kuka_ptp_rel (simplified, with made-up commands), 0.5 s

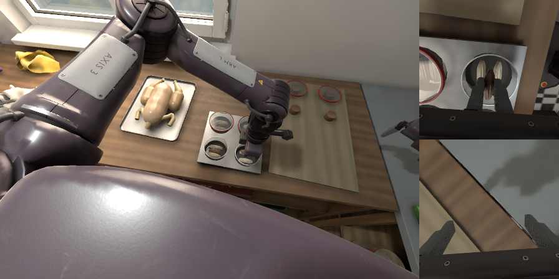R joints 99 60 -119 71 -58 1 131, 580 -501 122, 25 -13 -96, -48 -88 0, 110. L joints 93 4 -118 93 -63 2 96, 413 -23 64, 0 0 -100, -99 -14 0, 14. Torso joints 750. Base. Camera 117 19 662, 44 16 -88, 34 -94 0

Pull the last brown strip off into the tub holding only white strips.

R: PTP_REL {A1 -0.07, A2 0.00, A3 -0.01, A4 0.03, A5 0.09, A6 -0.04, A7 0.03}
R: GRIP(110.0)
L: PTP_REL {A1 -2.37, A2 -1.26, A3 -2.78, A4 -2.57, A5 3.21, A6 -1.12, A7 -1.03}
L: GRIP(29.0)
